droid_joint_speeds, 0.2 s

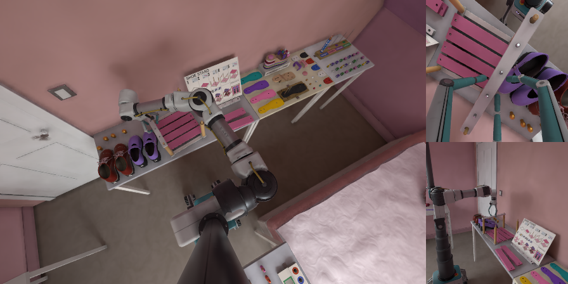R joints 95 -1 -105 69 98 -79 -28, 632 110 218, 1 -4 -100, -12 99 -4, 51, tips 0 -35 199, 26 17 198, -26 16 199. Torso joints 432. Base. Camera 35 -27 1171, 32 -16 -93, -44 -90 0

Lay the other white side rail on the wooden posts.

[0.08, 0.01, 0.07, 0.02, 0.05, -0.09, 0.00, 0.70, 0.000, 0.011, 0.000, 0.008, -0.002, 0.003, -0.006, 0.000, 0.004, 0.000, 0.000, 0.000, 0.00]
